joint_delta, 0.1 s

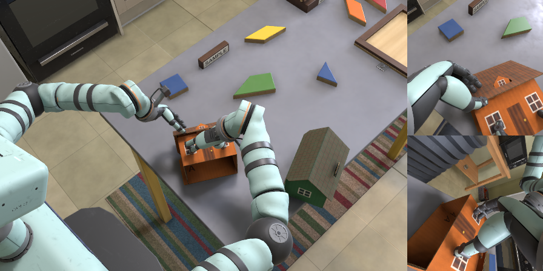R joints 67 23 -60 69 -100 89 58, 454 35 125, 17 23 -96, -76 65 2, 70, tips 13 -2 105, 18 81 105, 4 81 105. L joints 39 48 -43 118 76 -98 168, 452 129 130, 20 -72 -66, -46 -67 59, 19, tips 12 -23 105, 18 -56 106, 3 -55 105. Torso joints 408. Base. Camera 77 -411 1115, 34 41 -85, 69 -72 -7

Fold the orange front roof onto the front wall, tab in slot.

R499497496493495496497485t501500500i501490501m500500500 L501499500497501501498500t500499500i500500500m500499501 B500500500
